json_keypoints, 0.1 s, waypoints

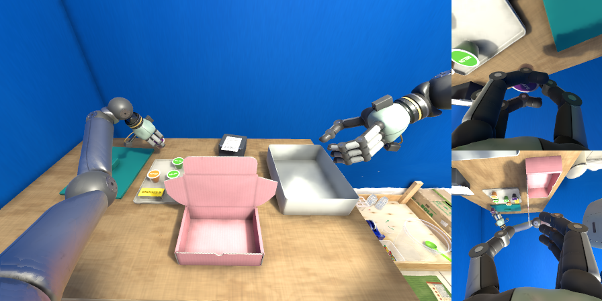R 549 -181 306, -13 81 -57, -99 -17 -1, 42, tips 0 -31 145, 23 29 147, 0 29 147, -23 29 147. L 781 438 100, 47 -14 -87, 48 87 12, 40, tips 0 26 145, 23 18 116, 0 -32 147, -23 18 116. Base. Camera 143 15 555, 80 13 -59, 17 -99 0
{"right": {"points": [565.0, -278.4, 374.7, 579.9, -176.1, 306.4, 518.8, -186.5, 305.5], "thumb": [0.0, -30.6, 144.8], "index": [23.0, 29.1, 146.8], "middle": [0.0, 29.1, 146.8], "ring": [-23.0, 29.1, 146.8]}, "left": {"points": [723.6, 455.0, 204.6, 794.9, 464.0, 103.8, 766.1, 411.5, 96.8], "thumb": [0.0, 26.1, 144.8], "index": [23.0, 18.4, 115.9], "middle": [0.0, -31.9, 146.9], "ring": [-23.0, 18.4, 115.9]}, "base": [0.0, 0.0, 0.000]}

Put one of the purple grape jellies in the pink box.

{"right": {"points": [564.4, -278.1, 374.9, 579.9, -176.0, 306.4, 518.5, -185.9, 305.9], "thumb": [0.0, -30.9, 144.7], "index": [23.0, 29.2, 146.4], "middle": [0.0, 29.2, 146.4], "ring": [-23.0, 29.2, 146.4]}, "left": {"points": [724.8, 456.1, 204.0, 794.9, 459.0, 104.0, 773.4, 419.5, 98.1], "thumb": [0.0, 23.9, 144.1], "index": [23.0, 18.6, 115.7], "middle": [0.0, -27.8, 146.3], "ring": [-23.0, 18.6, 115.7]}, "base": [-0.6, 0.0, 0.000]}
